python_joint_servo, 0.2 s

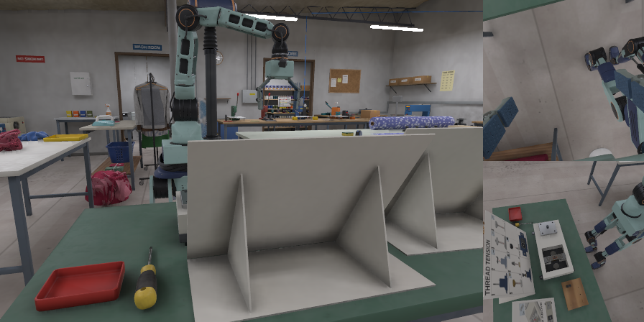R joints 9 13 74 103 -13 74 68, 259 337 288, 0 0 -100, 0 -100 0, 138. Torso joints 359. Base. Camera 1343 -139 318, -94 28 -20, 29 96 0
arm.servo_j([0.150, 0.226, 1.285, 1.792, -0.227, 1.292, 1.192])
arm.gripper.move(0.138)
torso.move(0.359)
base.move(0.000, 0.000, 0.000)

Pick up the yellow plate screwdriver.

arm.servo_j([0.220, 0.302, 1.416, 1.794, -0.309, 1.312, 1.271])
